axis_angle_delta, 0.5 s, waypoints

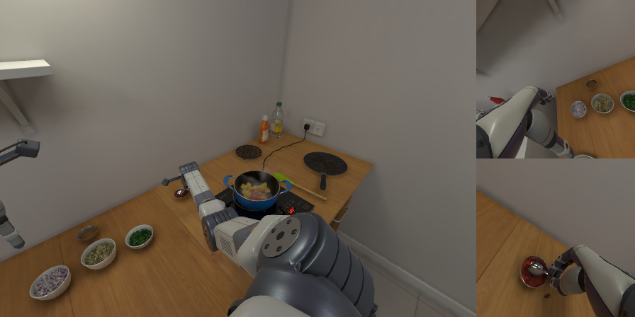R 651 -617 844, 4 -13 -99, 83 -55 11, 2, tips 15 39 125, 24 55 125, 6 55 126, -11 43 57, -22 41 52. L 619 -84 1167, 0 0 -100, -100 0 0, 96, tips 15 12 123, 21 -106 124, 4 -106 125, -13 -107 122, -28 -104 102. Base. Head -63 33. Camera 90 -80 1498, 38 -75 -55, -89 -46 0

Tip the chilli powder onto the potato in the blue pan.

right position: -0.7 -0.8 1.8; rotation: 0.84 -0.54 0.00 6.5; gripper: 0.0; thumb: 0.0 1.0 -0.3; index: -0.1 -0.4 -0.2; middle: 0.0 -0.5 -0.2; ring: 0.0 0.0 0.0; little: 0.1 -0.1 0.1
left position: 0.0 0.0 0.0
base: 0.0 0.0 0.0
